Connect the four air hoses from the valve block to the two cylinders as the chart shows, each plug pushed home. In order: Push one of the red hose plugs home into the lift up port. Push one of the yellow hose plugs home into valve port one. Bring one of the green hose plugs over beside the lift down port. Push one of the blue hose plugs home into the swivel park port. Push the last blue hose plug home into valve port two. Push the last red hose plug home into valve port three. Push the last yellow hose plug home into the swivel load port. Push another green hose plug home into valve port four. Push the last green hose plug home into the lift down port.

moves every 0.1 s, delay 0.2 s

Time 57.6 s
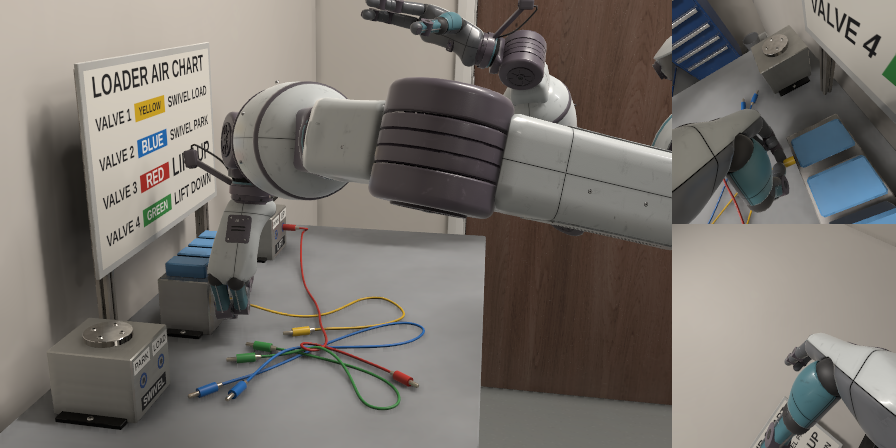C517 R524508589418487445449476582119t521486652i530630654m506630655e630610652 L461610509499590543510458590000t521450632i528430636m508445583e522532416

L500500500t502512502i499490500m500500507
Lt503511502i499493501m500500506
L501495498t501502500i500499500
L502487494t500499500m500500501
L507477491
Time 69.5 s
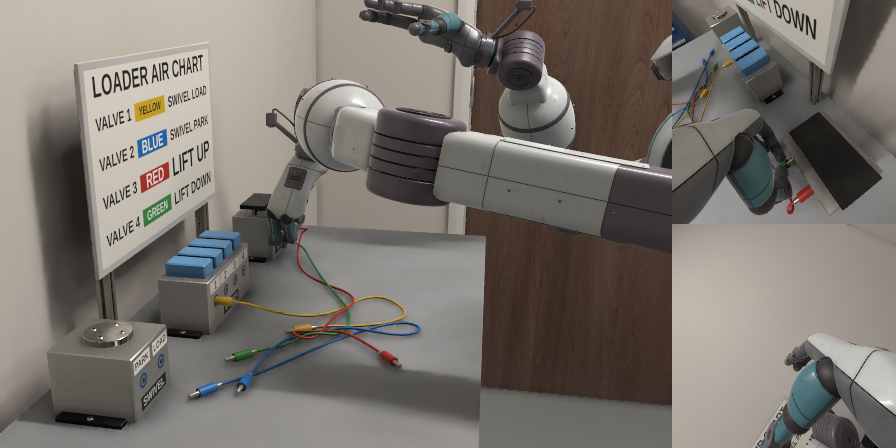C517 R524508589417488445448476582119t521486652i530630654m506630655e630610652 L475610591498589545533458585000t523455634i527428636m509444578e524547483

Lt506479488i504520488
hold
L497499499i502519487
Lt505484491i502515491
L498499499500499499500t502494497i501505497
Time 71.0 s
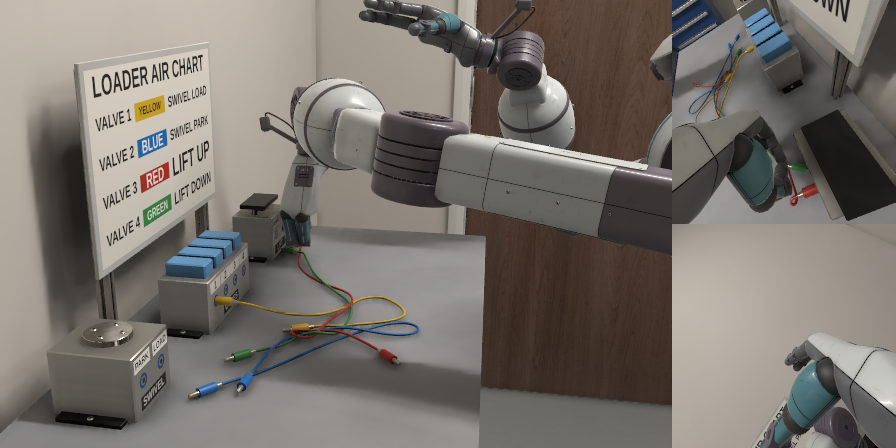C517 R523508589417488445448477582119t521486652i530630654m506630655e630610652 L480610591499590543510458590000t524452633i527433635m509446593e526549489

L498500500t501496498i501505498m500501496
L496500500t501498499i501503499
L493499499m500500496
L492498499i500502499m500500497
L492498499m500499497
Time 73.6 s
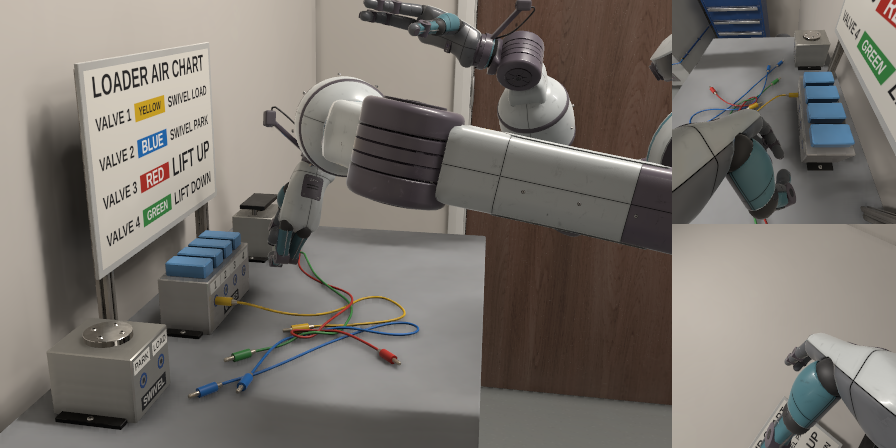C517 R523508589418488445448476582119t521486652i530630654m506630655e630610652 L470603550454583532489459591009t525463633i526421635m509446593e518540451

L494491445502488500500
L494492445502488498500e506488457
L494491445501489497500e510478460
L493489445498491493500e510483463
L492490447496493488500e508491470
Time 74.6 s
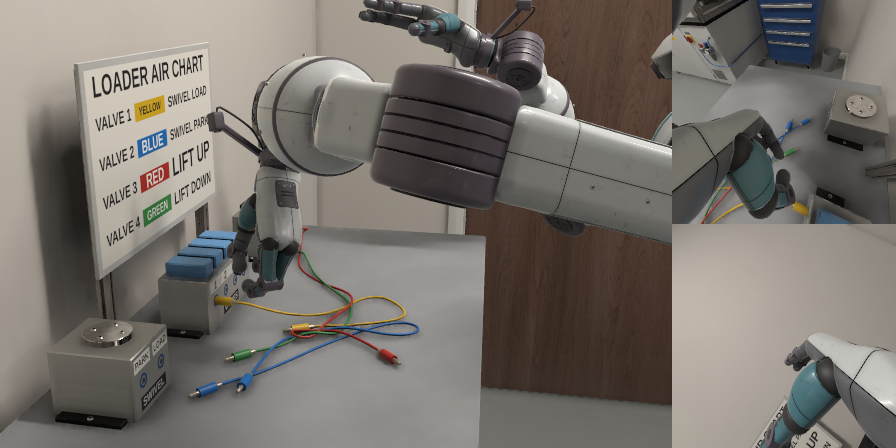C517 R523508589417488445448476582119t521486652i530630654m506630655e630610652 L465595494459590512452467582009t524462633i526421635m509446593e523528414

L492513460492494483500e499498508
L493517462493494486500e497508502
L494518466494494490500e496513498
L495515472496495494500
L497512479497497497500
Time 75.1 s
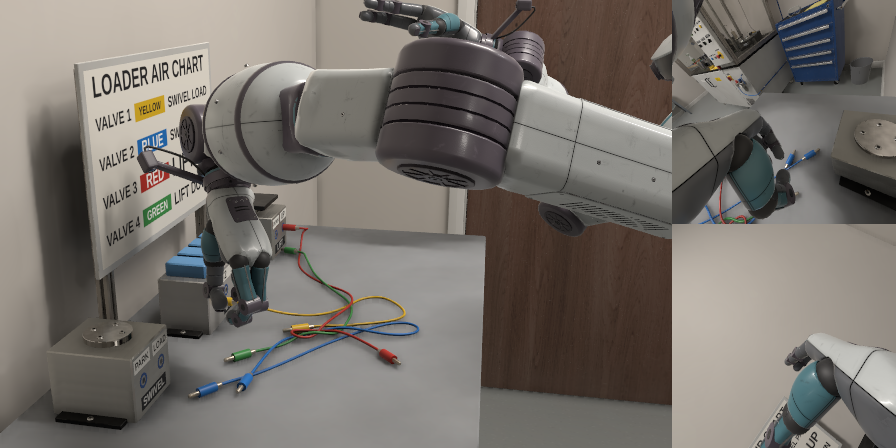C517 R523508589417488445448477582119t521486652i530630654m506630655e630610652 L462600473488599498439494579009t524462633i526421635m509446593e524525416

L499506489
hold
hold
L500500500
hold
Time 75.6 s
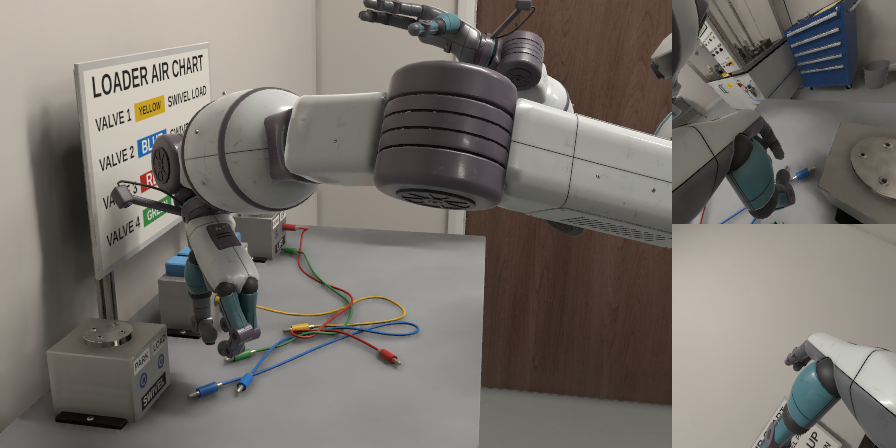C517 R523508589418488445448476582119t521486652i530630654m506630655e631610652 L461605464494600493435501576009t524462633i526421635m509446593e523529414

hold
hold
hold
L496509497
L493517494500501500500
L492523493
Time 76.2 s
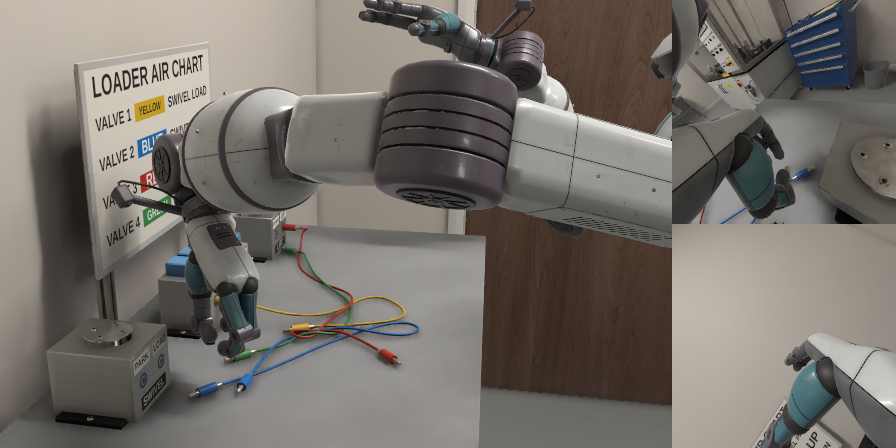C517 R523508589417488445448476582119t521486652i530630654m506630655e631610652 L461605464494600493435501576009t524462633i526421635m509446593e523529414

L494521495501501500500
L498519498
L500515500500501501500
L500512500
L500509500
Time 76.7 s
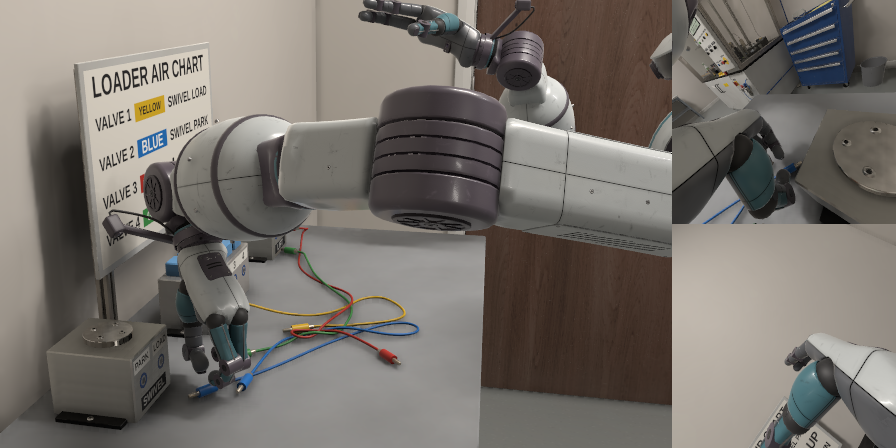C517 R523508589417488445448476582119t521486652i530630654m506630655e630610652 L458615461494600494436501577009t524462633i526421635m509446593e522534413

L500509500
L500507500
L500504500
hold
Li500499500
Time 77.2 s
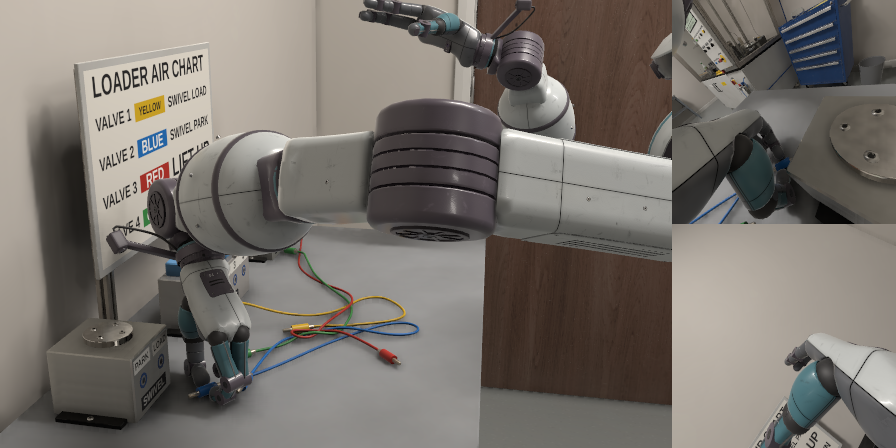C517 R523508589418488445448476582119t521486652i530630654m506630655e631610652 L458620461493600493437501577008t524462633i526422635m509446593e521537414

hold
Lt500499501i500501501
L500502500t500496501i500504501
hold
Lt500496500i500505500
Lt500497500i500505500
Li500505500
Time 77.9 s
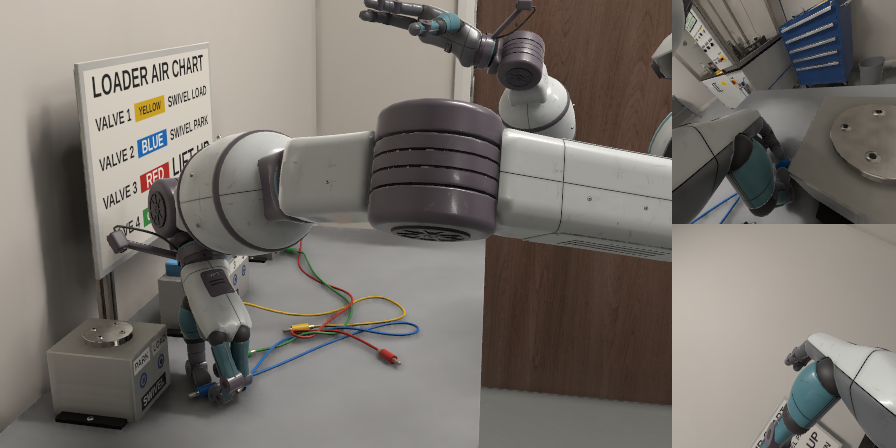C517 R524508589418488445448476582119t521486652i530630654m506630655e631610652 L458620461493600493436501577004t524459633i526424635m509446593e521537414

Lt500497500i500505500
Lt500500499i500501499
Lt501498498i501503498m500500497
Lt501495497i501505497m500501496
hold
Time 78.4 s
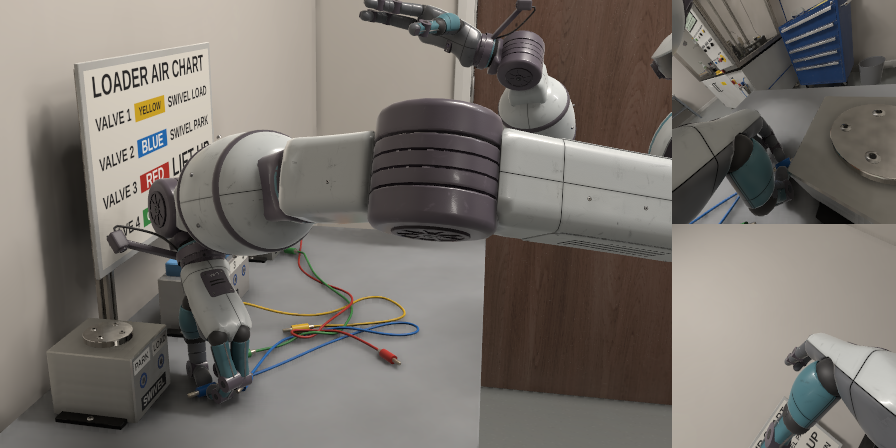C517 R524508589418488445448476582119t521486652i530630654m506630655e631610652 L458620461493600493436501577000t524458633i527428635m509446593e521537414

L499497500t501494498i501506498m500500496
L499492500m500500496e501493502
L500488500m500500496
L501485500t501494498i501506498m500500496
L500482500m500500496
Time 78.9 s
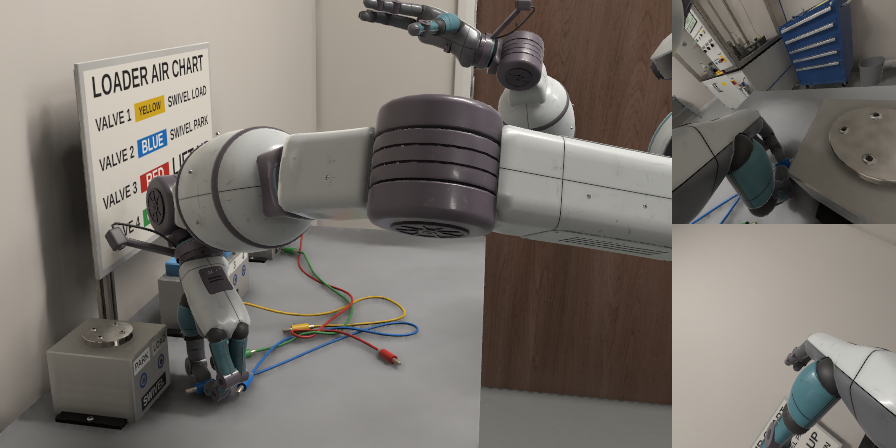C517 R523508589417488445448476582119t521486652i530630654m506630655e630610652 L458619461493600494437501577000t524457632i527430635m509446586e521536414

L499481500
L500483500t501493498i501506497m500500497
L500486500
L500492500m500499498
hold
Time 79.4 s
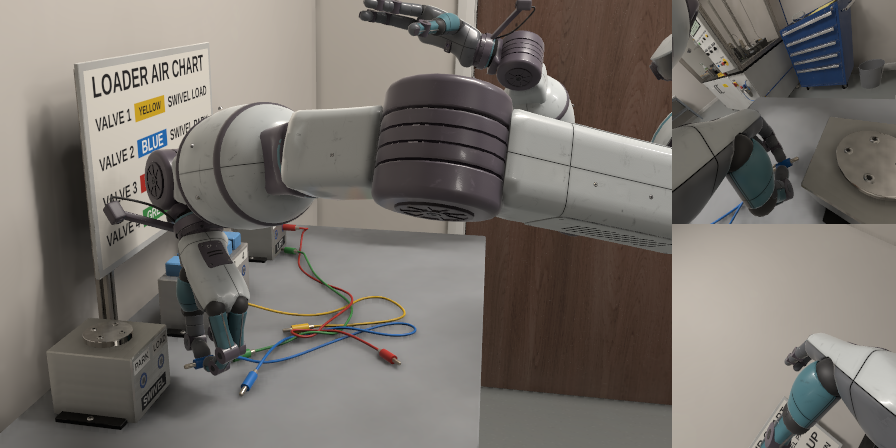C517 R523508589418488445448476582119t521486652i530630654m506630655e630610652 L458610462493600494437501577000t524456633i527430635m509446581e522532413

L500500500
Lm500499499
hold
hold
hold
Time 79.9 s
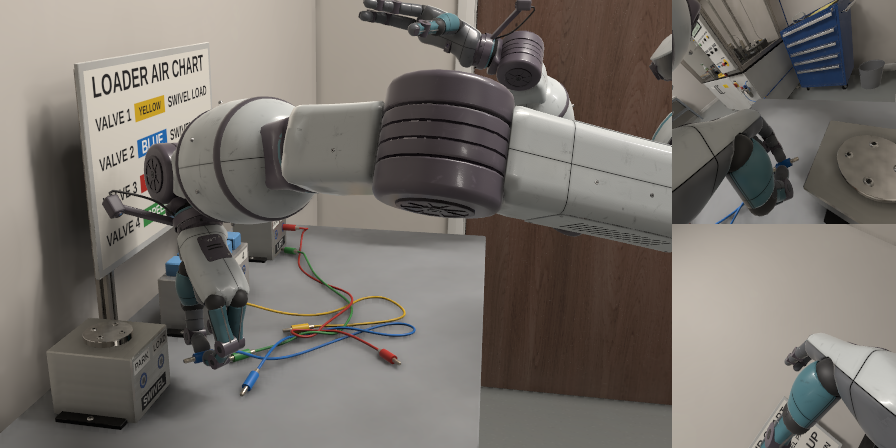C517 R523508589418488445448476582119t521486652i530630654m506630655e630610652 L458608461493600493437501577000t524456633i527430635m509445579e523531413

L503496495502504503500t502491496i501508496
L506492490505508507500t503485493i503514492m500500501
L509489488506510512500t504480490i504518489
L510490489505510515500
L509492490503509516500t504481490i502519488m500500499e520487462
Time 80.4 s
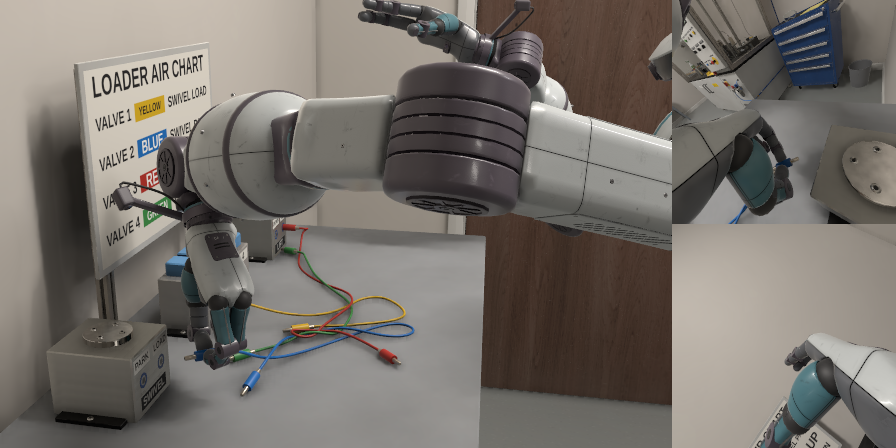C517 R523508590418488445448477582119t521486652i530630654m506630655e630610652 L459606459486599498443493582000t524455633i529430635m509445579e525529407

L509494489502509516500e520488465
L509494487500512513500
L510495484498515509500
L510498483497517504500e516505468
L510501483498518501500e515515466
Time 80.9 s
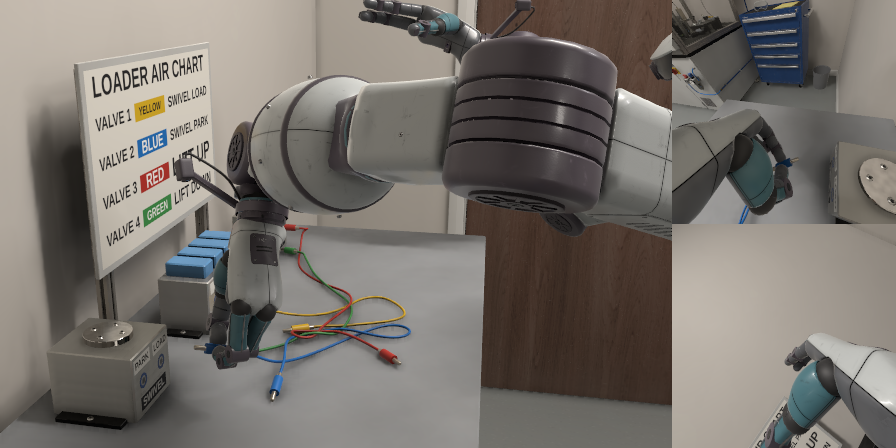C517 R523508589418488445448476582119t521486652i530630654m506630655e630610652 L463602454461592507464478591000t523455633i527430635m509445579e535522388

L505505484501517496500
L501506486504515491500
L496506490506513488500
L493507493508512488500
L490507496510512488500
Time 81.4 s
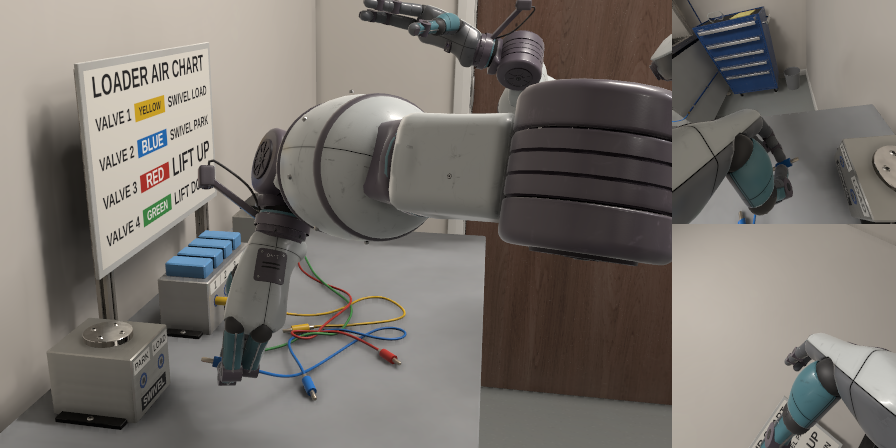C517 R523508589418488445448476582119t521486652i530630654m506630655e630610652 L466604446470593519491477597000t523455633i527430635m509445579e543527373

L489507497510512489500
L488506499510512491500
L486507501509512493500
L480508503506508495500
L475509504503504498500e489503513
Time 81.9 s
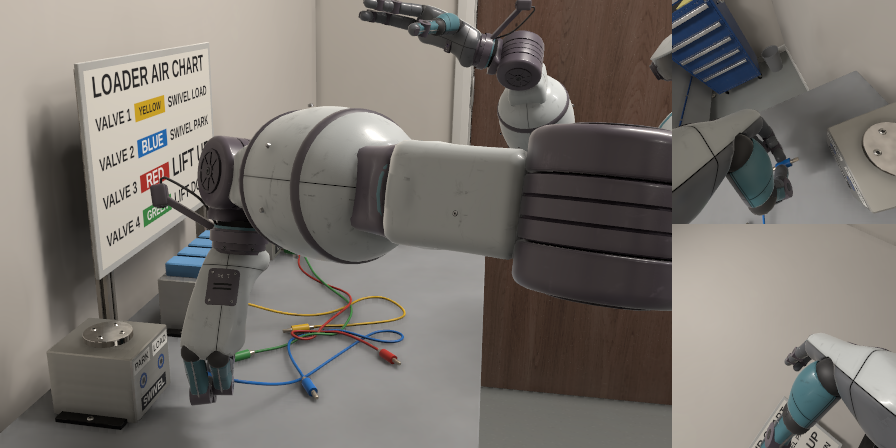C517 R523508589417488445448476582119t521486652i530630654m506630655e630610652 L462607446495592538506462592000t523455633i527430635m509445579e544533368

L475507505
L480503505
L489501502
hold
hold
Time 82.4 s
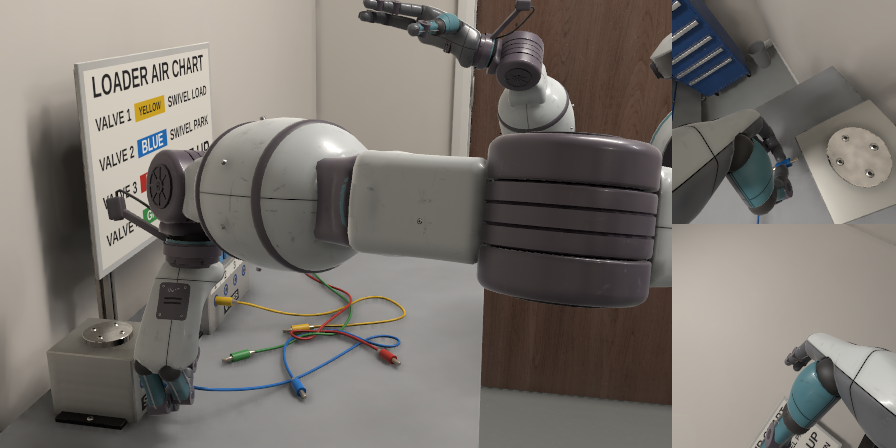C517 R523508589417488445448477582119t521486652i530630654m506630655e630610652 L451611448501591542510458590000t523455633i527430635m509445579e539535374

L501499500
hold
hold
hold
hold
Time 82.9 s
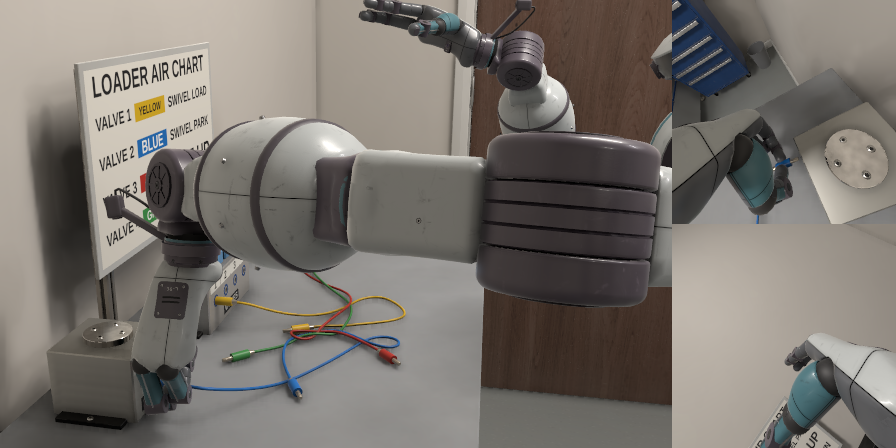C517 R523508589417488445448476582119t521486652i530630654m506630655e631610652 L451610448500591542510458590000t523455633i527430635m509445579e539535374

hold
L499500501
L497500501
L495500502
L495500501
L495500501
L496500501
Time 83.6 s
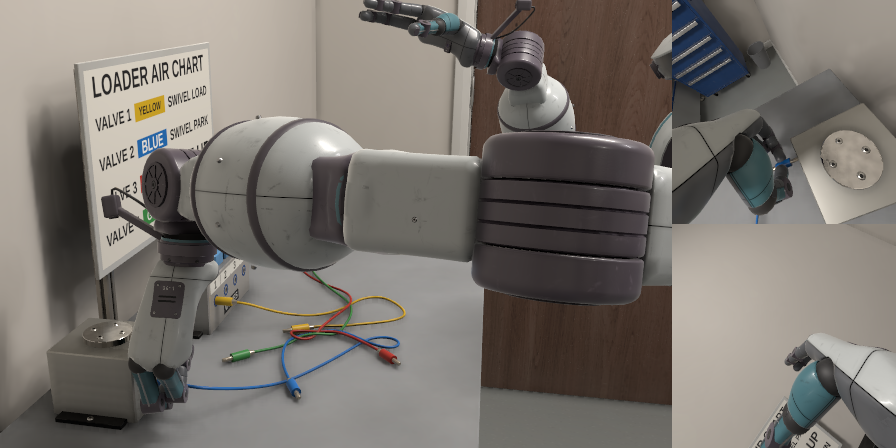C517 R523508589417488445448476582119t521486652i530630654m506630655e631610652 L450610448500591542510458590000t523455633i527430635m509445579e538536375

L497500501
L497500501
L496500501
L496500501
L496500501
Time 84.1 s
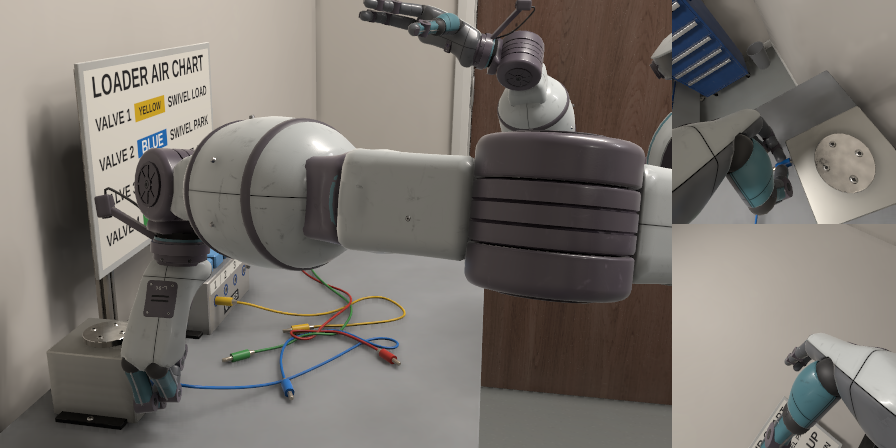C517 R523508589418488445448476582119t521486652i530630654m506630655e630610652 L448610448500591542510458590000t523455632i527430635m509445579e537536377

L494500502
hold
hold
L498500501
hold
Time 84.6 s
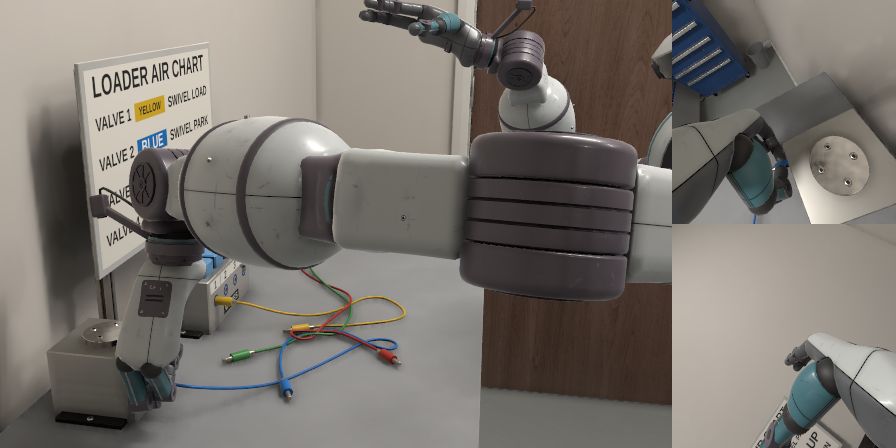C517 R523508589418488445448476582119t521486652i530630654m506630655e630610652 L446610449500591542510458590000t523455632i527430635m509445579e536536378

hold
hold
hold
Lt503489496i502512494
L500500501t500499500i500501500
L502501501t500501500i500499500
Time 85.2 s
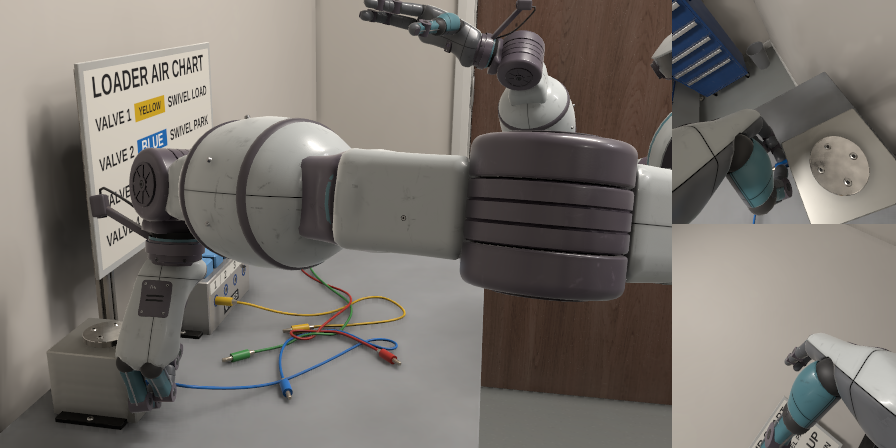C517 R524508589418488445448476582119t521486652i530630654m506630655e631610652 L446610449500591542510458590000t523455632i527430635m509445579e536536378

L504501500
L510501499t500501499i500500499
L515501499t502496499i501504498m500501514
L514501499500500501500t502488495i502511494m500501511
L509500499t503482491i503518490m500500505
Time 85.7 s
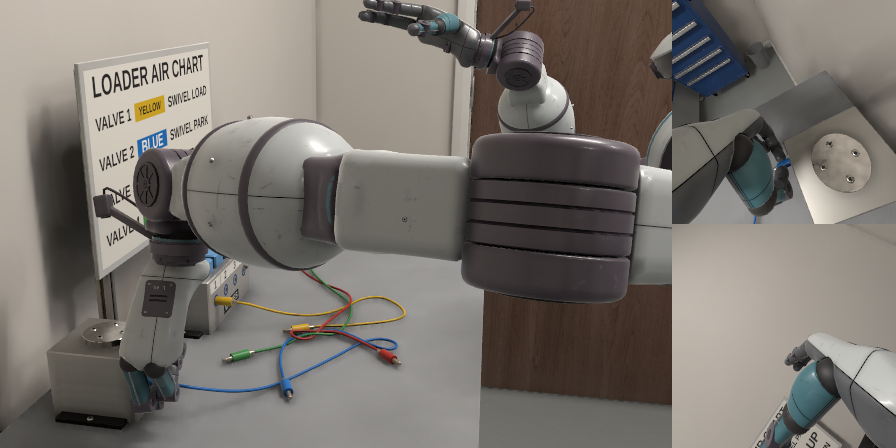C517 R523508589417488445448477582119t521486652i530630654m506630655e631610652 L448610449500591542510458590000t523457633i527428636m509445579e537536377

Lt502486494i503513493m500500496
L500500501t501491496i501509496m500500496
L498499501t501492497i497507497m500500496
L496498501t501490495i496509495m500500496e500496502
L495499501i500510495
